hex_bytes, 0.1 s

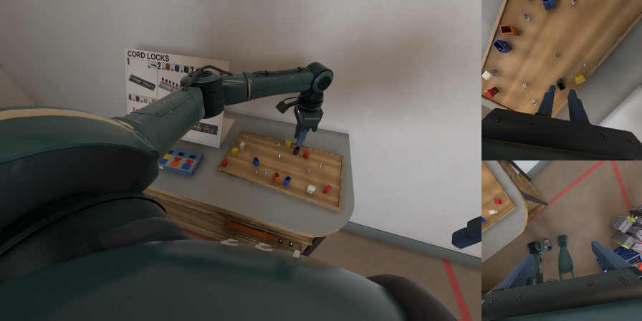R 336 249 51, 0 100 0, 77 0 -64, 110. L 198 430 488, 0 100 0, 1 0 100, 25. Base. Head 40 48. Camera 1281, 0 74 67, 100 0 0

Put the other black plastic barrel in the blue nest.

8008008008008008000007E5801840800800800C4F800800800800800
